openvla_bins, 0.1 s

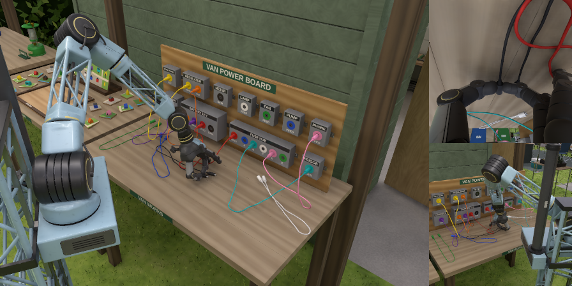R -52 137 1564, 33 84 44, 45 -55 71, 7, tips 0 -18 157, 30 111 168, 0 13 160, -30 105 172. Base. Camera 985, 1 -84 -54

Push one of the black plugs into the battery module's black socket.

126 116 118 131 126 125 0 128 126 130 128 126 130 128 131 132 128 126 129 128 128 128
